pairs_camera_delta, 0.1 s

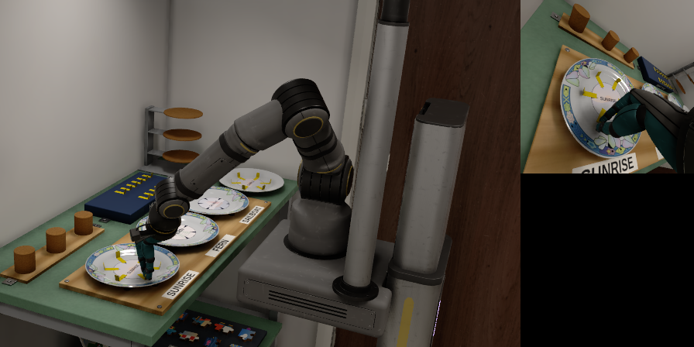R -240 212 1442, 0 97 23, -54 -19 82, 0, tips 12 33 105, 14 46 106, 5 37 59. Base. Camera 731, 8 -94 -34

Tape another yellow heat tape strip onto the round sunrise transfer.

position x=-1 y=-1 z=+0 thumb thumb_x=+0 thumb_y=-3 thumb_z=+0 index index_x=-1 index_y=+3 index_z=+0 middle middle_x=+0 middle_y=+0 middle_z=+0 | base forward=+0 left=+0 turn_left=+0.0
